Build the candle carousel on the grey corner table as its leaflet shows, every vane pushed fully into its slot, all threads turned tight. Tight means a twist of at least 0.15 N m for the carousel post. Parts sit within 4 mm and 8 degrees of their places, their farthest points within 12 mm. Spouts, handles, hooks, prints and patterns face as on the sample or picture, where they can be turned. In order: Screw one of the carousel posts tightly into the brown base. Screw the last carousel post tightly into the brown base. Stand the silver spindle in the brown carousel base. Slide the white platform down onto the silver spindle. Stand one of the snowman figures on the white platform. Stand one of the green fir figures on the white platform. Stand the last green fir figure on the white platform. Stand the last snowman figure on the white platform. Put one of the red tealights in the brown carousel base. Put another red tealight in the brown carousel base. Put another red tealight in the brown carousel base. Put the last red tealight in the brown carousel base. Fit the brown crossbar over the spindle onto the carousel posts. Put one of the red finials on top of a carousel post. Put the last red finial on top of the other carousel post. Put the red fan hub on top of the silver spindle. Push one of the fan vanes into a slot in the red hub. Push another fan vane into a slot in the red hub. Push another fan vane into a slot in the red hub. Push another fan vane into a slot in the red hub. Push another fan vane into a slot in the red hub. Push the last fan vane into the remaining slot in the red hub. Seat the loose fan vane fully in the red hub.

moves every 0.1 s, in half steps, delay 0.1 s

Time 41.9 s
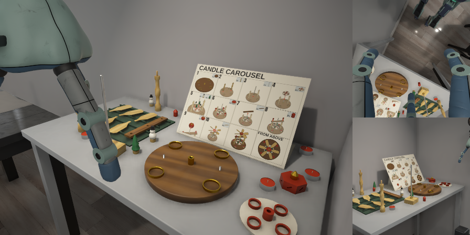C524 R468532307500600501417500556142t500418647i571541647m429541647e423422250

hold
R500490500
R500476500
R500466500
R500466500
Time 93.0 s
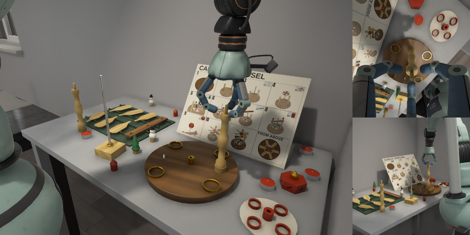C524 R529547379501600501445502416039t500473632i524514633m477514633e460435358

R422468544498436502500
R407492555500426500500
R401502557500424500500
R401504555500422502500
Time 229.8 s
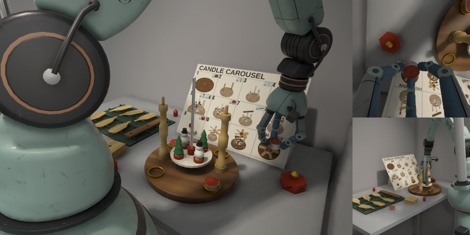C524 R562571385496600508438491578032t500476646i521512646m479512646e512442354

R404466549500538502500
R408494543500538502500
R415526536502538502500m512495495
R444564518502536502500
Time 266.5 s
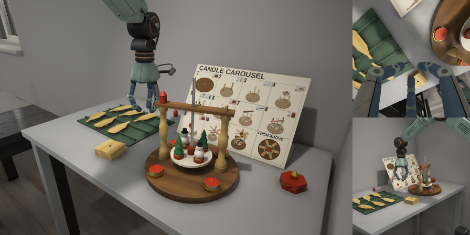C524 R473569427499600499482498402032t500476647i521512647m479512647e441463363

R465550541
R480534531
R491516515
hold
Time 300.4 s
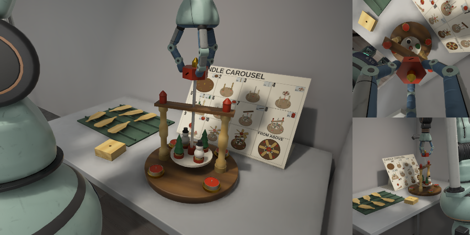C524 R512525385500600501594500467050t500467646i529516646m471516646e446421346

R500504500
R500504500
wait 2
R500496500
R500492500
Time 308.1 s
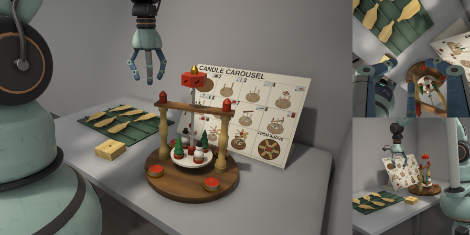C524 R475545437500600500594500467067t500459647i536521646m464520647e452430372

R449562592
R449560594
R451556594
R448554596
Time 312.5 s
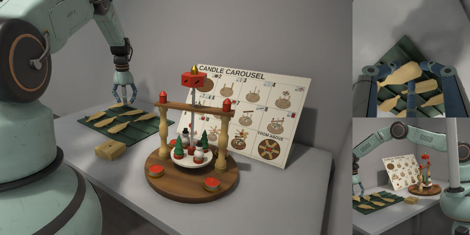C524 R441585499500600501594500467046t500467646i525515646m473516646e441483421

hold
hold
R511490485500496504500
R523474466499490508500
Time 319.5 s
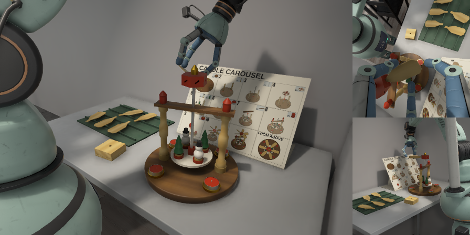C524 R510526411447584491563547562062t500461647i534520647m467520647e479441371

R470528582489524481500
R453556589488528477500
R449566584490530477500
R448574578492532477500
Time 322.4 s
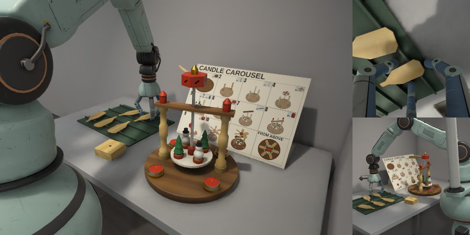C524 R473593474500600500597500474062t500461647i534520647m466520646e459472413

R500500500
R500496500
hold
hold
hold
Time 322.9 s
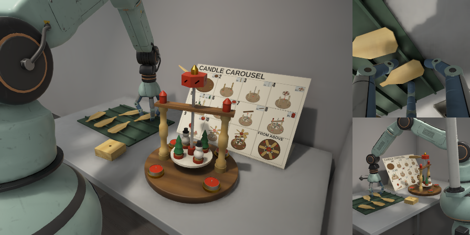C524 R473593474500600500597500474062t500461647i534520647m466520646e459471413

Rt500511500i491494500m509494500
Rt500503499i495497498m504498499
Rt500504500i496497500m503498500
Rt500501500i499499500m501500500
Rt500505499i496498499m504497499
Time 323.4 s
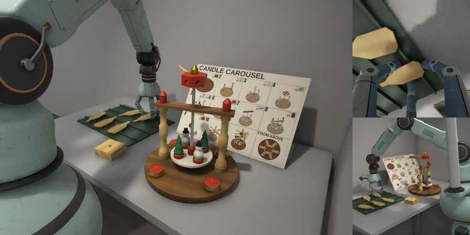C524 R473593474500600500597500474051t500466646i529517646m471517646e459471413

Rt500504499
R500498500i496498499
R500494500
R500484500i498498500
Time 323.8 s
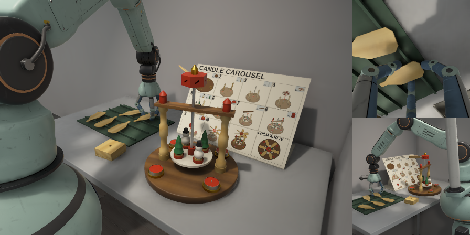C524 R473593474500600500597500474048t500468646i527516646m472517646e459471413

R500472500
R500466500
R500464500
R500472500
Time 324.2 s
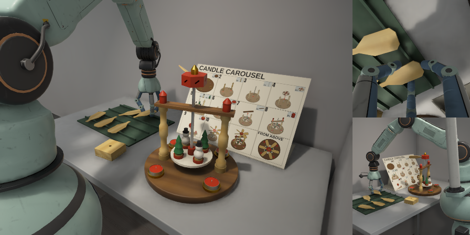C524 R473587474500600500597500474048t500468646i527515646m472517646e458467410

R500486500
hold
hold
R511484489504500502500
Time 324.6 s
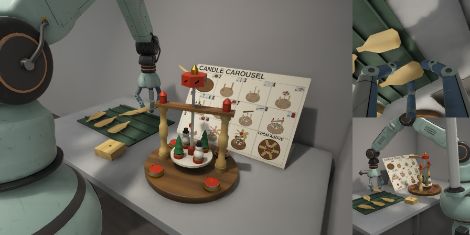C524 R473584474500600500597500475048t500468646i527515646m472517646e458466410

R524466472508502505500
R542448453511504509500
R553436438515504511500
R559428432517504513500
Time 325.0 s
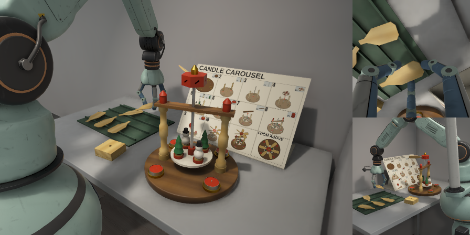C524 R480575467495600507596507473048t500468646i527515646m472517646e463454399

R562424431517504513500
R559420434517504513500
R557418438515502513500
R555416440515502513500
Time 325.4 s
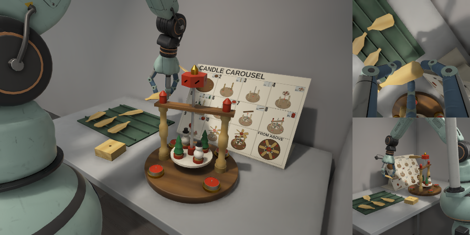C524 R492558452486597521594520472048t500468646i527515646m472517646e467440381

R555416442515504515500i497499499
R554414444515504515500
R556414444517504513500
R557416440517502513500
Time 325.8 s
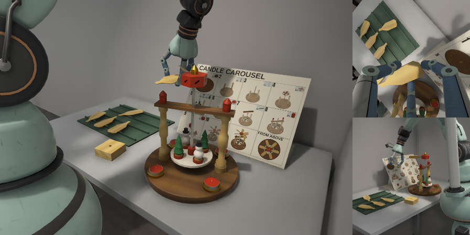C524 R504539440477591534591533473048t500468646i527516646m472517646e467433368

R559422434515502515500
R566434429515504515500
R570446425513504513500
R568462421507502509500
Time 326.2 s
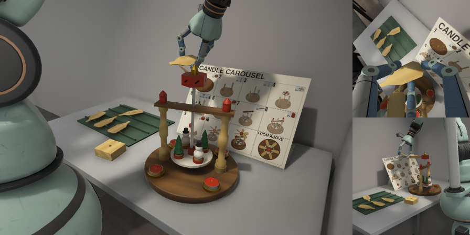C524 R517523425469583545586545476048t500468646i527516646m472517646e471431359

R564476423
R553486436
R535496459
R516502479
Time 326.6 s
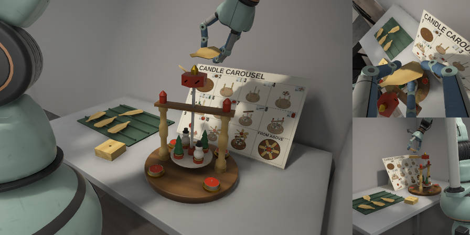C524 R529518410467582547585548477048t500468646i527516646m472517646e476432355

R504502494
R500500500
hold
R502502500
R507516492500498500500
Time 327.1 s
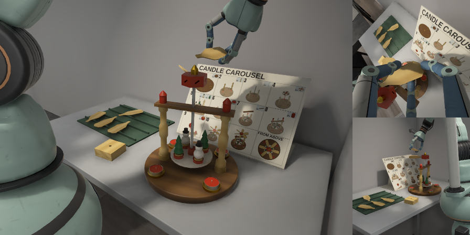C524 R531518409467582547585548476048t500468646i527516646m472517646e476433355

R513532485
R520546477498498498500
R522550476496498498500
R512536479
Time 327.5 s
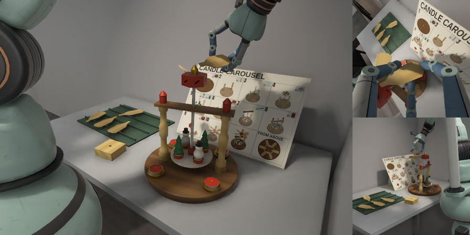C524 R534526405467583546585547477048t500468646i527516646m472517646e482436355

R501520482
R493510485
R491504491500498500500
R490500493
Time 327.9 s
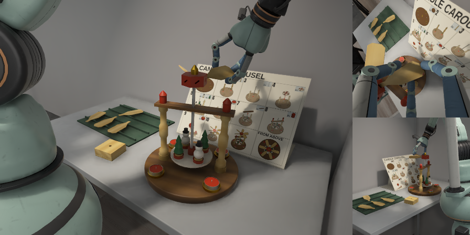C524 R534530402467583545586547477048t500468646i527516646m472517646e482436354

R492498495
R494500498
R496500498
hold
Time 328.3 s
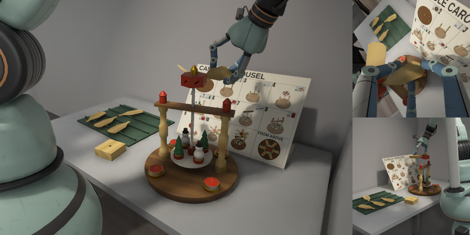C524 R533530401467583545586546478049t500468646i528516646m472517646e481435354

hold
R494500496
R490500493
R487500493
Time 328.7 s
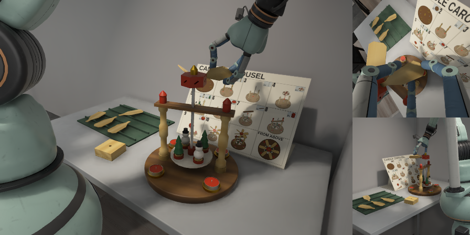C524 R533530400467583545586546478049t500468646i528516646m472517646e481435354

R487500493500498500500
R488502493
R488502493498498500500
hold
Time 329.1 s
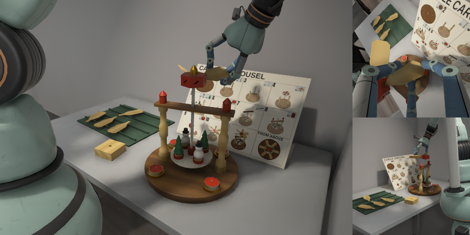C524 R530530399466583545586546479049t500468646i528516647m472517646e479434353

hold
R498500498
hold
R500500500
hold
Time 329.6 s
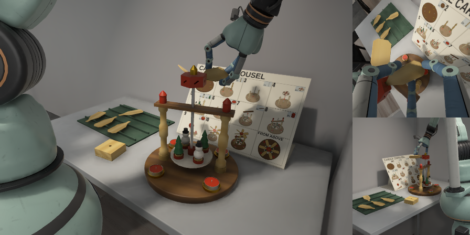C524 R530530399466583544586546479049t500468646i529517647m473518646e479434353

hold
Rm502495500
hold
hold
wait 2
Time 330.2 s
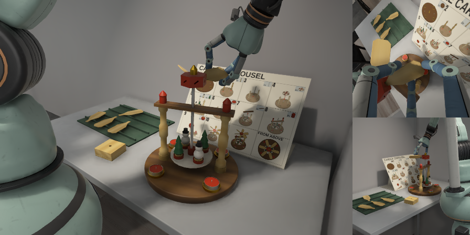C524 R530530399466583544586546479049t500468646i529517647m472517647e479434353

Rm502496499
Rt500501500i498499500m501498500
R498500498t500499500i501500500m499500500
Rt500498500i502501500m498501500
R498498498t500496500i504502500m496502500
Rt500494500i504503500m494503500
Ri504503500m495502500
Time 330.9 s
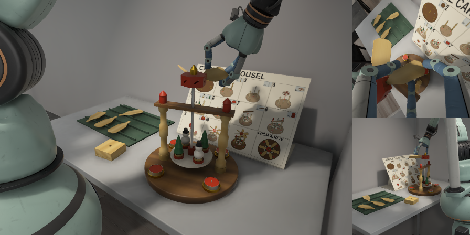C524 R530530399466583544586546479057t500464646i533519647m469519647e479434353

Ri502501500m497501500
hold
R504498502i499499500
R512494505
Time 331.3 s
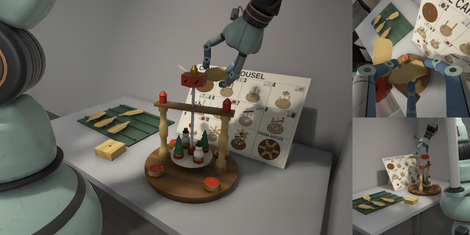C524 R530530399466583544586546479063t500461646i534520647m466520647e479434353

R518476497
R521454486498500498500
R502444504494502496500
R469450542487504493500
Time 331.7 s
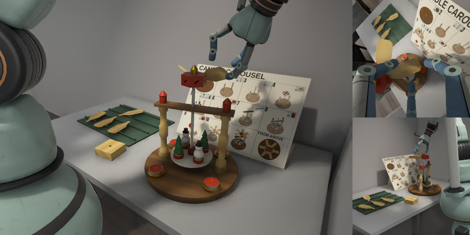C524 R533522398468585542587544477062t500461646i534519647m466520647e477432353

R444472574481506490500
R433498589481506488500
R431518591483506489500
R431528587483506489500
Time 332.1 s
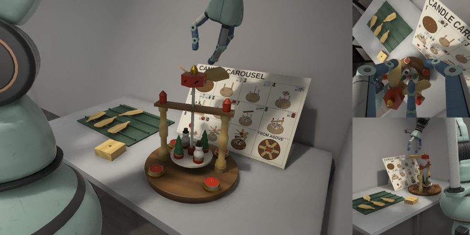C524 R520520416476592531589533468062t500461646i534519647m466520647e466428357

R429536587481506488500
R429544583483506489500
R432552581483506489500
R434558575483506487500
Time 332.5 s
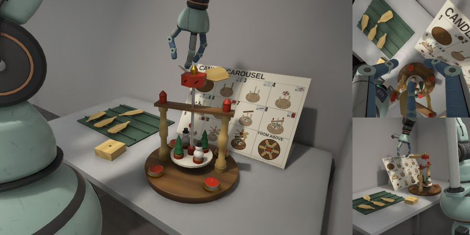C524 R505530433486597518589520460062t500461646i534519647m466520647e462430365

R434564571483506487500
R432568569483506487500
R435570565485506489500
R437574563487506489500
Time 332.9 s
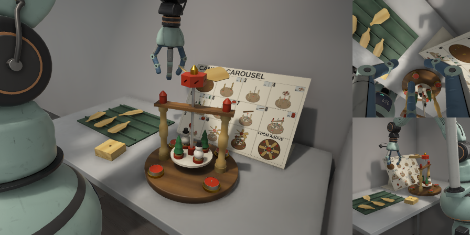C524 R491545448496600505589506454062t500461646i534519647m466520647e460437380

R435574565491504491500
R435570567496502496500
R437566567
R434566569
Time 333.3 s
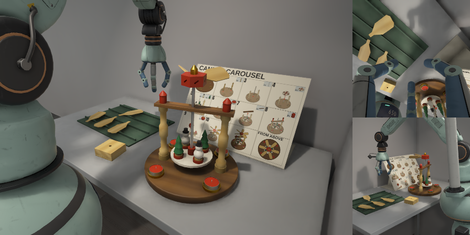C524 R477560463500600500588500452062t500461646i534519647m466520647e457447395

R434564571
R434562571
R437566567
R443568564
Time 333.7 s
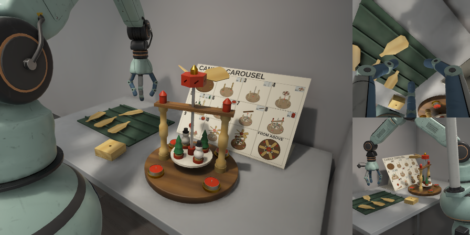C524 R462574478500600500588500452062t500461646i534519647m466520647e452462409

R460562547
R480552523
R496534506
R500514500
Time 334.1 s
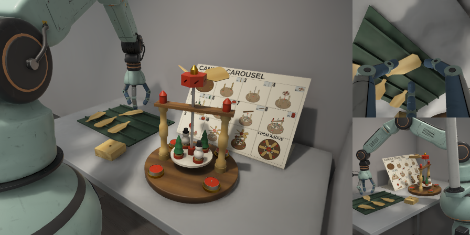C524 R457585485500600500588500452062t500461646i534519647m466520647e449472415

hold
hold
R500516500
R500532500
